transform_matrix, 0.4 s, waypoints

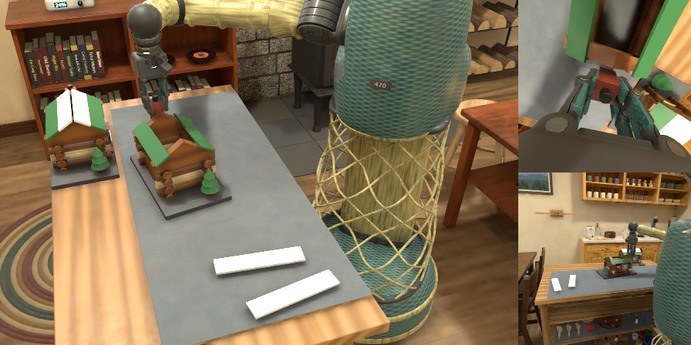R 490 -554 176, 0 -1 -100, 78 -62 1, 31. Base. Camera 1559 240 851, -75 -34 -57, -41 91 -1
matrix: 0.623 0.782 0.003 0.490 0.782 -0.623 -0.006 -0.554 -0.003 0.006 -1.000 0.176; gripper: 0.031
base: 0.000 0.000 0.000

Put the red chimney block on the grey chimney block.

matrix: 0.624 0.782 0.003 0.491 0.782 -0.624 -0.004 -0.557 -0.002 0.005 -1.000 0.176; gripper: 0.021
